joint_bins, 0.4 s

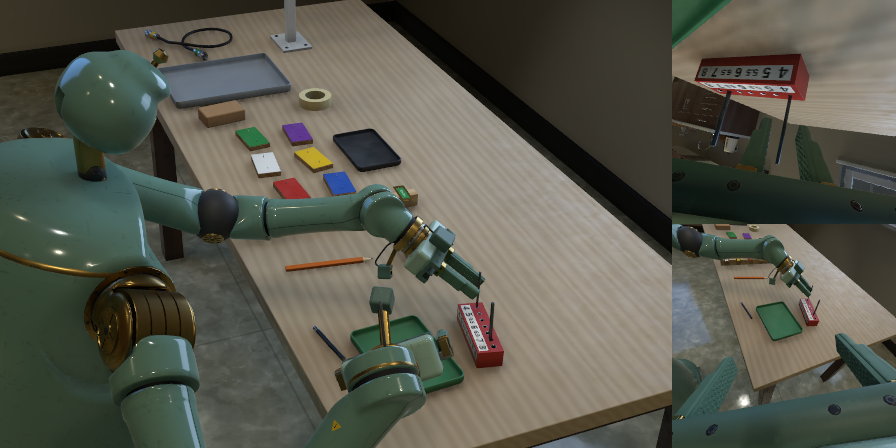R joints -7 59 65 121 -92 105 -89, 394 -393 279, 53 69 -50, 85 -39 35, 110. L joints 73 -3 -45 54 -145 52 -29, 742 -93 77, 55 -64 -54, 75 66 -1, 28. Torso joints 185. Camera -163 -1235 1107, 41 74 -53, 88 -48 1

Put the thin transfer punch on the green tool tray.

128 128 128 128 128 128 128 255 129 127 128 125 130 129 127 0 128
